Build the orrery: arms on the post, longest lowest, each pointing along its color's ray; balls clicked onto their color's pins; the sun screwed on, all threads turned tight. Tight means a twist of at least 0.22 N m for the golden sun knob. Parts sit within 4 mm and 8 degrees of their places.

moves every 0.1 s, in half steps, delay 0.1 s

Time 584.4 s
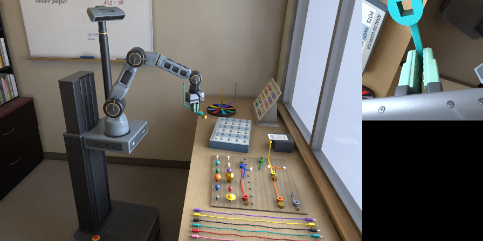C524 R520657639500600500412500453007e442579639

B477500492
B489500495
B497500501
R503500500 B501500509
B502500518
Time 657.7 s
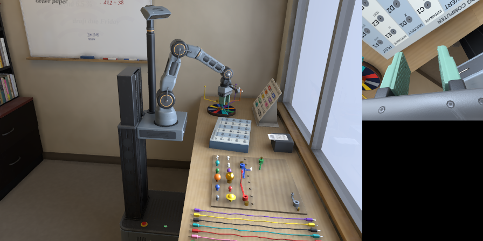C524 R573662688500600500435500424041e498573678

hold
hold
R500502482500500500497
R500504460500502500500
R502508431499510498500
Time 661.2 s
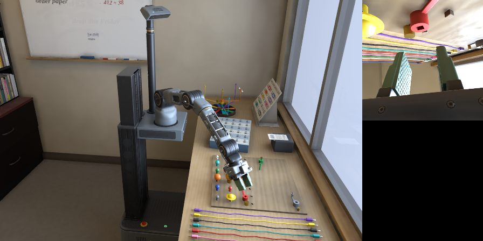C524 R577707521539578451579500562038e518630610

R503508500
hold
hold
R504516502
R507532502
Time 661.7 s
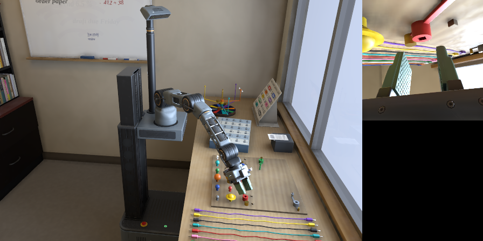C524 R578710520539578451579500562038e518633610

R506538500
R503530500
R500516500
hold
R500500500
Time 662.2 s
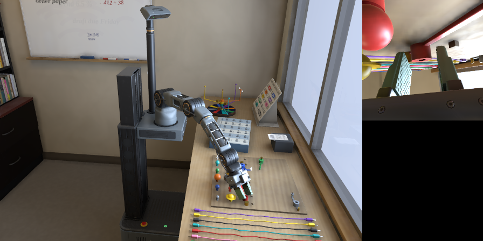C524 R578717520539578451579500562038e519639609

R500500500500500500462
hold
hold
hold
hold
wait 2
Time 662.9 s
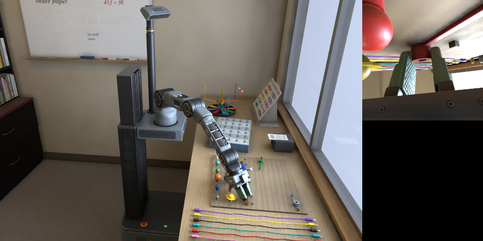C524 R579717520539578451578500562025e519639609

hold
R501484502
R500466506
R498450525501498502500
R497444552500496503500
R497446584501492507500
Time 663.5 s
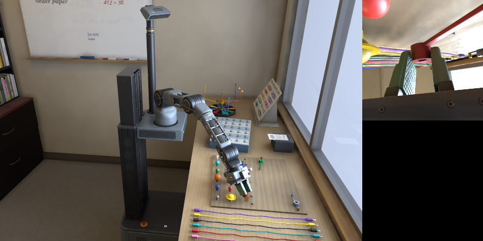C524 R578712522539578451578500562024e519632610

R495452606503484513500
R494458623504472520500
R494464629505464525500
R494472629508456528500
R494476623509450529500
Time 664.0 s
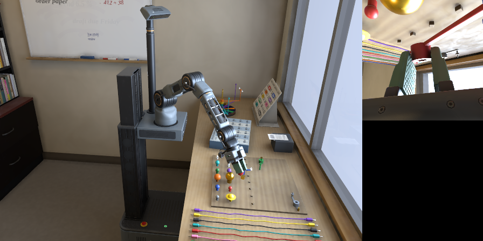C524 R577699550537584459564509576024e518605624

R494480623510446528500
R494480623511444525500
R494482620511444522500
R494482620512444521500
R494482623513442518500
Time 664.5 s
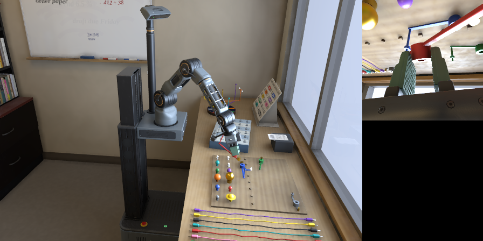C524 R575693582530594482519512597024e515591637

R494482623514440514500
R494484623515440511500
R497482623516442507500
R498480625518442506500
R498480622518440503500
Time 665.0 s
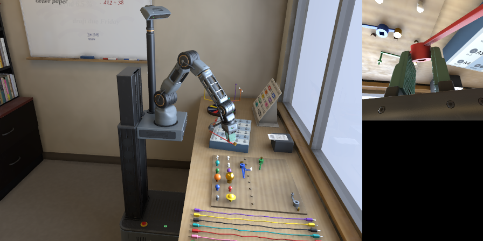C524 R573689615521597507466501594024e512583649

R500482621520440499500
R500482621520442496500
R501480622520444493500
R503478621523444491500
R504478622524444488500
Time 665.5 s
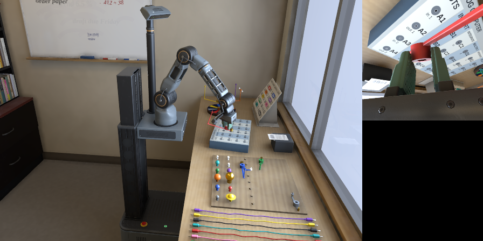C524 R573684647512594531423489563024e510579659

R507478623524444485500
R507478625525448484500
R508476630527450482500
R509476634524458482500
R511476637518468484500
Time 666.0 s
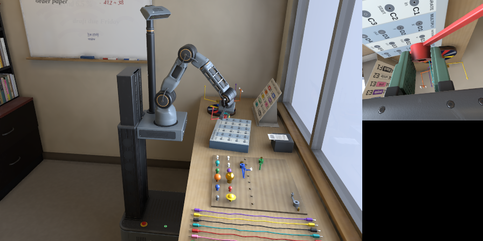C524 R574678680503584554402492517024e512578667

R514476637514480488500
R516476636509488492500
R516476633
R517476635
R519478634
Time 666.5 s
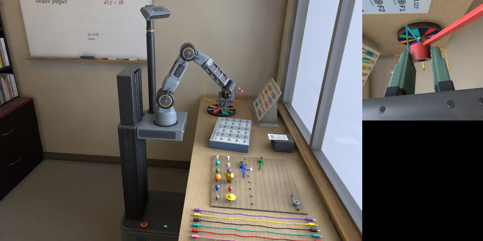C524 R577672715500578562400500499024e512578678

R520478635
R521478637
R521478637
R521480637
R522482634
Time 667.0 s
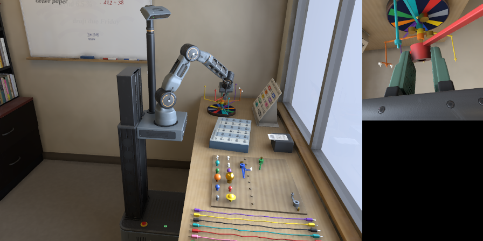C524 R582666751500578562400500499024e516582691

R521484637
R520488635
R518496626
R516502609
R512510576
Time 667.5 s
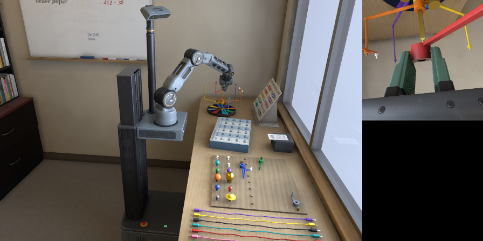C524 R587664785499578562400500499024e523593708

R508516546
R504512520
hold
hold
hold
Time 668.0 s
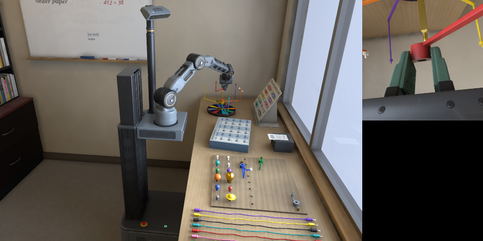C524 R588666797500578563400500499024e526600714

R500500500
R500500503
R496500517
R493502532
R493512535
R495520528501500502500
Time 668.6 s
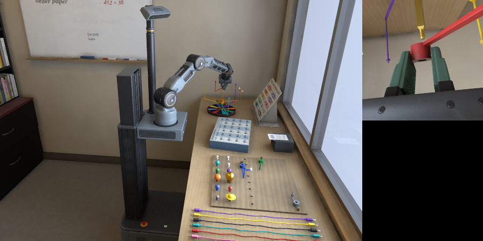C524 R587667802500578563400500499024e526602716

R497524515
R498528504
R500524500
R500520500
R500514500
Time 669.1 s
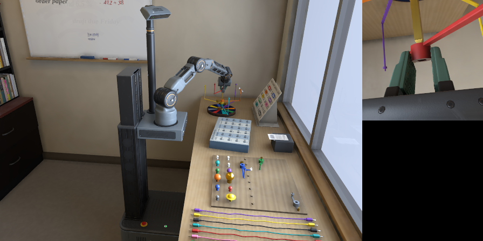C524 R587673804499577563400499499024e527606719

R499514498
R500520497
R500532500
R500546500
R500556500
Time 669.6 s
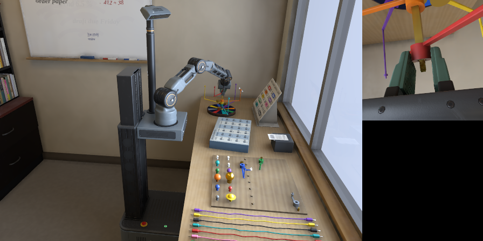C524 R587680804499577563400499499024e528608720

R500554500
R500542500
R500528500
R500520500
R500510500
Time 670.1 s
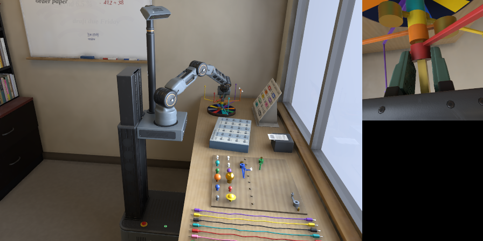C524 R587691804499577563400499499024e531614722

hold
hold
R500500500498500501513
hold
hold
hold
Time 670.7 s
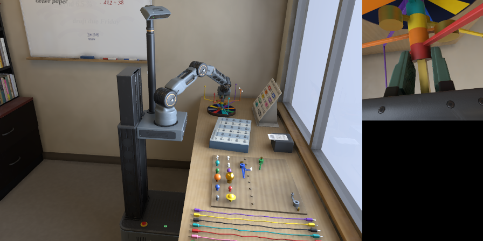C524 R587692804499578563400499499030e531614722

hold
hold
R500490500
R500474500
R501454492500500500507
R501440476
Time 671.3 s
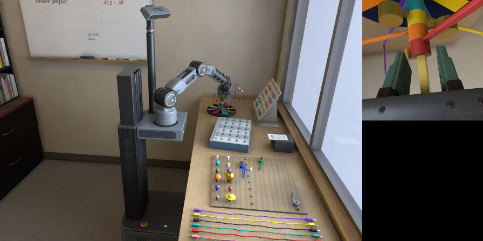C524 R587690804499578563400499499037e530613722

R499434446
R499438412497500500500
R501446384493500501500
R500456369490502503500
R500466367487502503500
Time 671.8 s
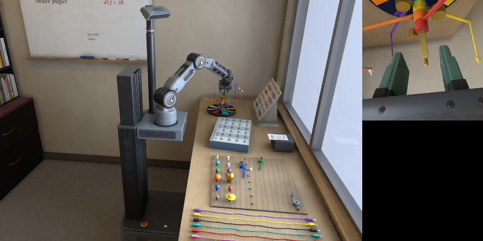C524 R587674787499579561400499500044e526597710

R499472362483502504500
R499478359480504507500
R500480358477506507500
R500482358475504505500
R499486359475504505500
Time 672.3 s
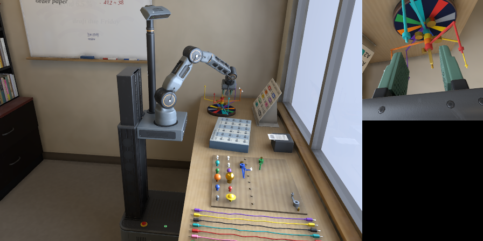C524 R587666750498587549400495504044e519584694

R501488355475506505500
R501488355475506505500
R501488355475506505500
R500490358475506505500
R502490360477506504500
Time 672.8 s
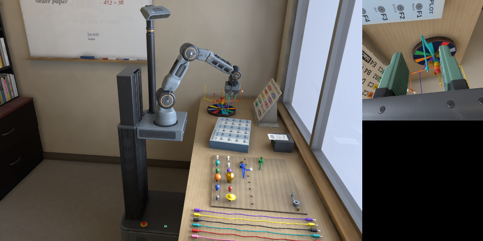C524 R587662713496595530401493510044e513579682

R501492355477506504500
R499496357475504505500
R500498358474504504500
R503500358476506502500
R501504355476506502500
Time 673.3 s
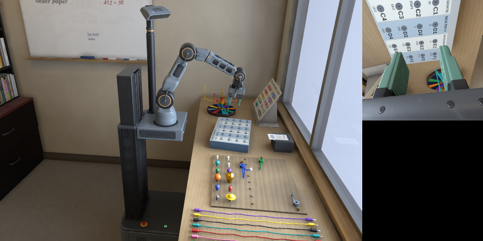C524 R587660675494599510402493516044e512578674

R502510354476506502500
R501514355476506502500
R502522357476506502500
R502528360474506501500
R500540361476506499500
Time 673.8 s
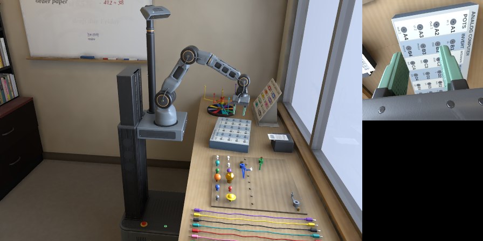C524 R587663638492599490403495523044e516581664

R501548368479504500500
R502564375483504501500
R503580382484504500500
R503596398489502499500
R501610418492500499500
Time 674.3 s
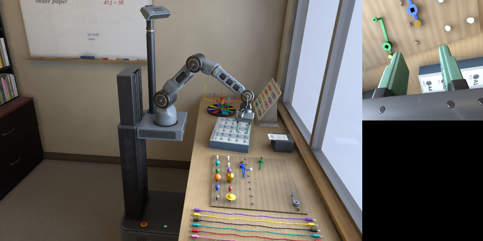C524 R588678604491596473404499529044e525590651

R502616441
R502616462
R502600480
R501570492
R500540497
